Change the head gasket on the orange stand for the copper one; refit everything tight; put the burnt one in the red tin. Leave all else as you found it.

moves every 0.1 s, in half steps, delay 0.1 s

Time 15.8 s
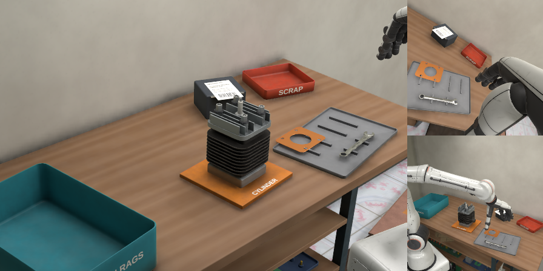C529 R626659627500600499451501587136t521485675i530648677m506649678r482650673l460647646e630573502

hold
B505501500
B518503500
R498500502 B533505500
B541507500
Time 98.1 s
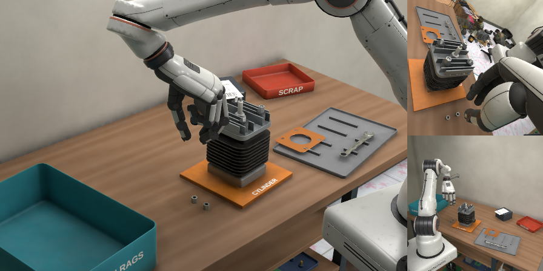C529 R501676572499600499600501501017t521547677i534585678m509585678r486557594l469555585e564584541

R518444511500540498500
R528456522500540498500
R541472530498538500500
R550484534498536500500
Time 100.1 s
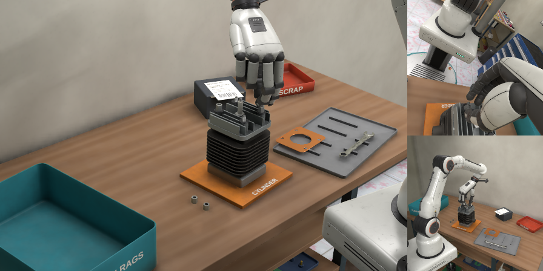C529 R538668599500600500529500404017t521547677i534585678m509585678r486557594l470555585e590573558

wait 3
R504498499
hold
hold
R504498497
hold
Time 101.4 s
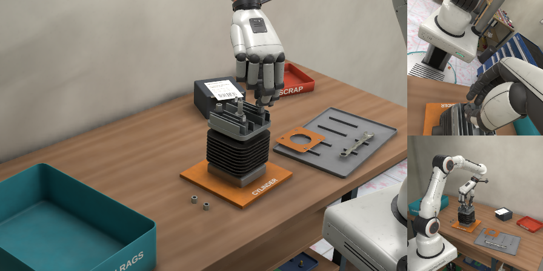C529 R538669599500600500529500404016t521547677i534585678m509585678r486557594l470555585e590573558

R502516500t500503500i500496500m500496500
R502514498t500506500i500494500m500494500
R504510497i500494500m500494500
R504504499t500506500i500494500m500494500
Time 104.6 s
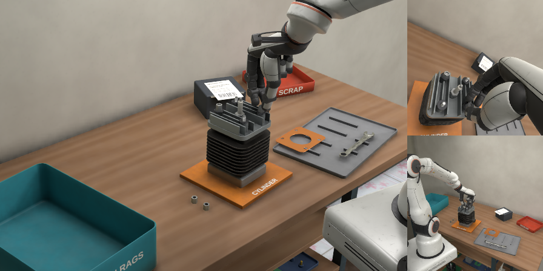C529 R539671598500600499466501594011t522550676i534582678m509582678r486561580l468559572e633563517

R498500500500582500500t499499500r500498505l501497508
R496500501500596498500r500497508l501498504
R496500501498604498500r500498507
R498500502498608498500l501500502
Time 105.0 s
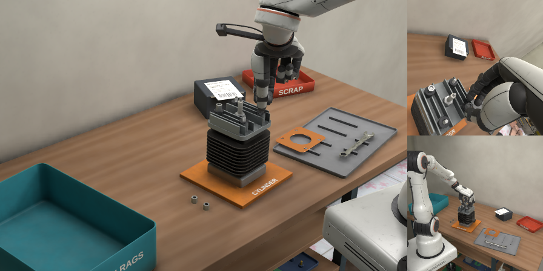C529 R538670598499600500535500594013t521549676i534584678m509584678r486558589l469556579e615562528

R500502502497608496500r500500503l501500502
R500502502495608497500l500500502
R498504502496610499500r500500501l500500502
R501504504498610498500l500500503
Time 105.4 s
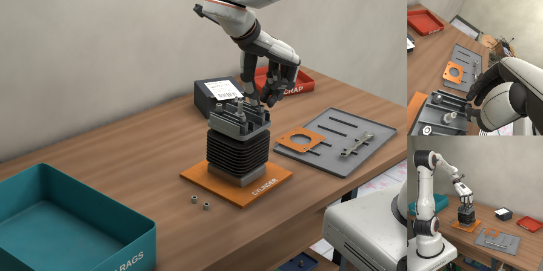C529 R538670598499600500592501539013t521549676i534584678m509584678r486557593l469556581e593567539

R503504504498608498500
R502502502496610501500
R505502503496610501500l501499501
R505502503498610500500
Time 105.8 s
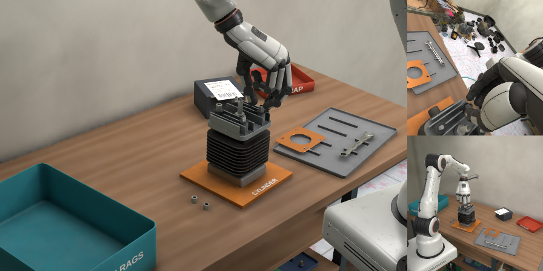C529 R538670599500600501595500469013t521549676i534584678m509584678r486557594l469556584e585572549

R504504501498600502500
R504502501498584502500t500502500i500497500m500498500
R506506501498556502500t500504500i500495500m500495500
R504512499498530502500i500495500
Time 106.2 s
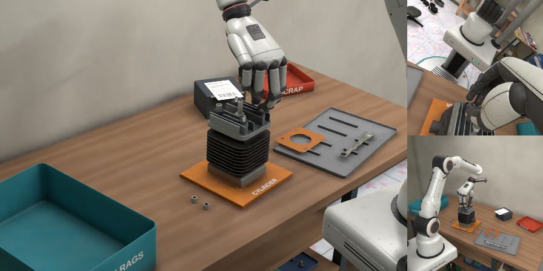C529 R538672599501600500545500411011t521550676i534583678m509583678r486557594l470555585e588575558

R502510498499512504500t500504500i500495500m500501500
Rt500503500i500495500m500502500
Rt500500499i500499500m500499500
Rt500503498i499498498m500496499r500501498l500500498
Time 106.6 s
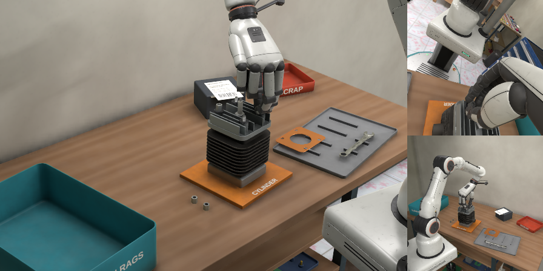C529 R538673599500600500537500407005t521553677i534578679m509582678r486557594l470555585e588575558

Rt501503499r500500496l501500496
Rt501504499i499498499r500500496
Rt501504499i499497499r500500496l501501496
Rt500505499i499496499m499497499r500500496l501501496
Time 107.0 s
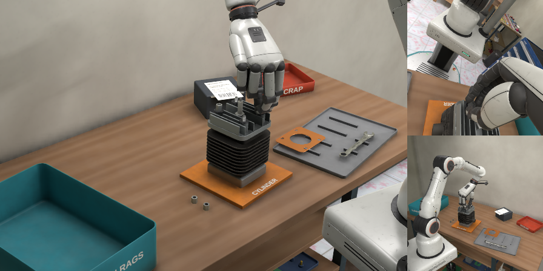C529 R538673599500600500537500407004t522554676i534578678m509580678r486557590l470555581e589575558

R502498500r500500496
Rr500501496l500501497
Rt501505499r500501496l500501497
Rr500501496l500501497
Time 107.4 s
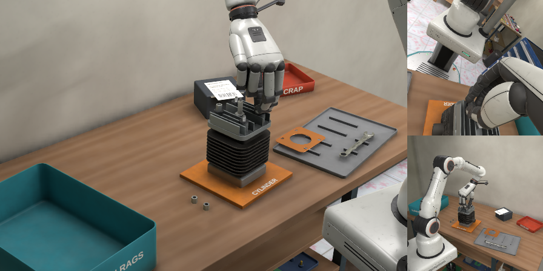C529 R538673599500600500537500407002t521554676i534578678m508579677r486557585l470557577e588575558

R502498498500488500500r499501496l500501497
R502498498500466500500t500505498i499495498
R500498498500440500500
R500498498502414500500t500507498m500497500r500502498l500501499
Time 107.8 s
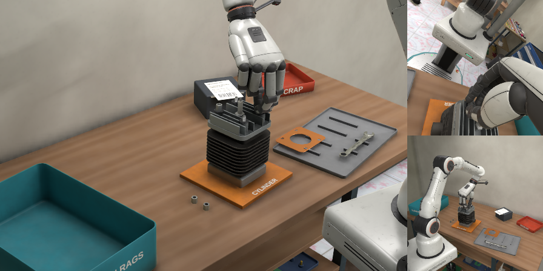C529 R538673599499600499552500415002t522554676i534578678m508578677r486558581l469558573e586575557

R499498496502398500500t500508498i499495499m500497499
R501498496502396498500t501509497i499494498m500496498r500502499
R501498496504394497500m500497498r499502499
R501498496504394499500m500497499
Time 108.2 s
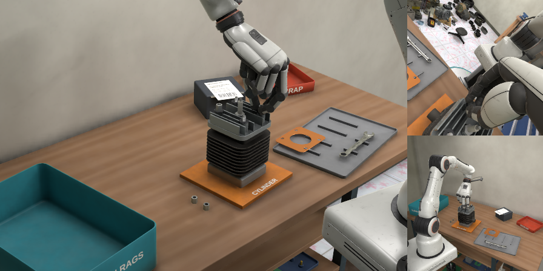C529 R537673599499600499596501473001t521555676i534577678m508578677r486560580l469559572e586572548

R503498495502394500500
R503496495502394500500
R504496497502394500500
R504496497502392500500
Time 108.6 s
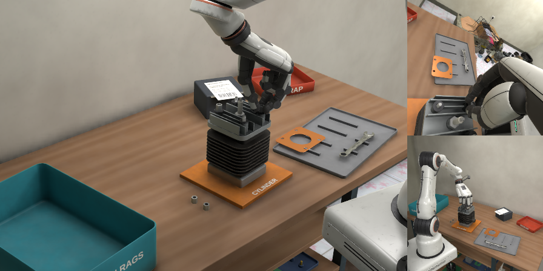C529 R537673598500600499587501550001t521555675i534577678m508578677r485561579l469559572e598565536

R504496497504394501500
R504496497503396504500
R506496499502398502500
R504496499502402502500
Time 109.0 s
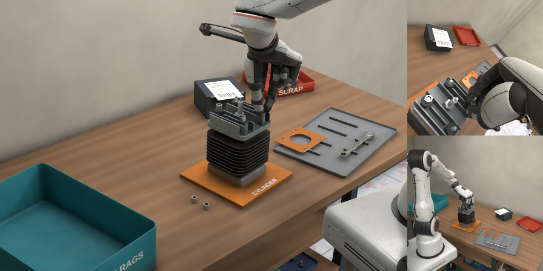C529 R538674598501600498525501597001t521555675i534577678m508577677r485561579l469559572e620562525

R504494499503410504500t500505499i499496499m500498499
R504494501503426504500t500501500i500499500m500499500
R502494502503452504500t500499500i500501500m500501500
R502490502501478504500t500499500i500502500m500502500
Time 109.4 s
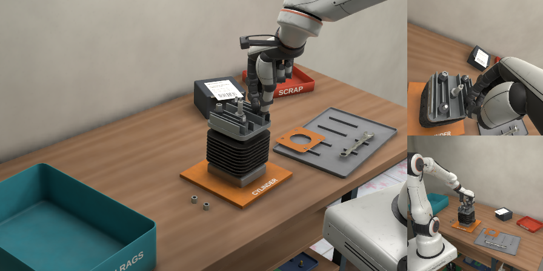C529 R538674598501600499465501594002t521554676i534578678m508578678r485561579l469559572e632563518

R502488500501496504500t500498500i500502500m500503500
R502488500t500498500i500503500m500503500
R502490500500512500500
R500494500498536500500i500503500m500503500r500499502l500499502
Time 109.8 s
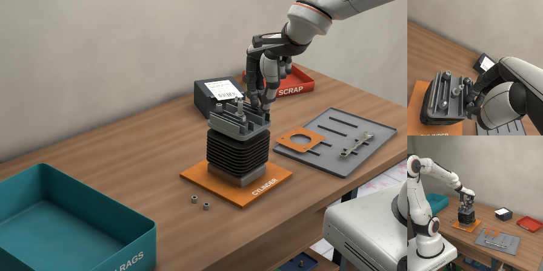C529 R538671598500600500461500592007t521552676i534580678m508581678r485561579l469559572e633563517

R498498500500558500500t500499500r500498506l501497504
R498498500500574498500t500498500i499502500r501495507l501497508
R498498500500590498500r500498508l501499505
R498500500498600498500l501500503
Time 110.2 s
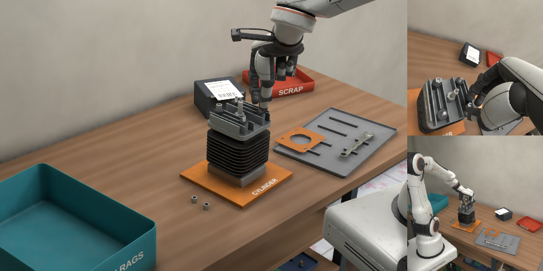C529 R538670598499600500498500600011t521551676i534583678m508583678r486558585l469556577e627562522

R498500500498604498500t500499501r500501505l501500502
R498502502497608496500r500500503l500500502
R498502502497612496500r500500503l500500502
R498504502498608498500r500500503l500500502
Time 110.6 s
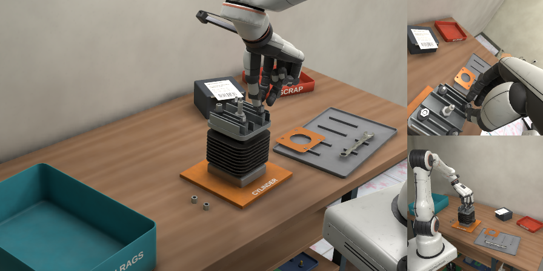C529 R538670598499600501577501564013t521549677i533583678m508584678r486557591l469556581e600565535

R500504502496608499500l501500502
R503504504496612499500
R503504506496608499500l501499502
R505504503496608501500
